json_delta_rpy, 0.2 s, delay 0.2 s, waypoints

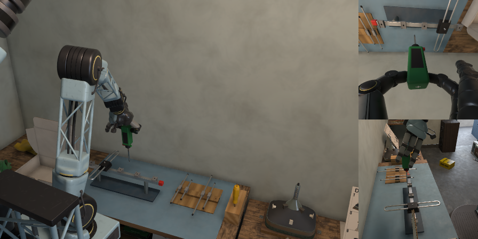R 663 176 1148, 49 12 -86, -12 99 7, 36, tips 0 -33 159, 30 99 175, 0 26 160, -30 95 176. Camera -643 -759 2048, 79 39 -47, 45 -89 2

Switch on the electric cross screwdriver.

{"arm": {"position": {"x": -22.5, "y": 91.6, "z": 0.7}, "rotation": {"roll": 0.0, "pitch": 0.0, "yaw": -0.2}, "grip": 0.13, "thumb": {"thumb_x": 0.0, "thumb_y": 16.0, "thumb_z": -8.1}, "index": {"index_x": 0.0, "index_y": -0.2, "index_z": 0.1}, "middle": {"middle_x": 0.0, "middle_y": -23.9, "middle_z": -11.1}, "ring": {"ring_x": 0.0, "ring_y": -0.4, "ring_z": 0.2}}}
